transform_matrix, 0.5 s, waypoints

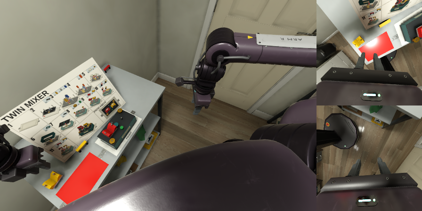R 342 -300 192, 0 0 -100, 90 -44 0, 50. L 341 302 192, 0 0 -100, 1 -100 0, 24. Base. Head -24 57. Camera 117 -26 688, 50 -22 -84, -40 -92 0
right matrix: 0.441 0.898 -0.001 0.342 0.898 -0.441 0.001 -0.300 0.000 -0.001 -1.000 0.192; gripper: 0.050
left matrix: 1.000 0.009 -0.003 0.341 0.009 -1.000 0.001 0.302 -0.003 -0.001 -1.000 0.192; gripper: 0.024
base: 0.000 0.000 0.000
head: -0.415 0.994

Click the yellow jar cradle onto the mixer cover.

right matrix: 0.441 0.898 -0.001 0.343 0.898 -0.441 0.002 -0.301 0.001 -0.002 -1.000 0.192
left matrix: 1.000 0.009 -0.002 0.341 0.009 -1.000 0.003 0.302 -0.002 -0.003 -1.000 0.192
base: -0.003 0.026 -0.094
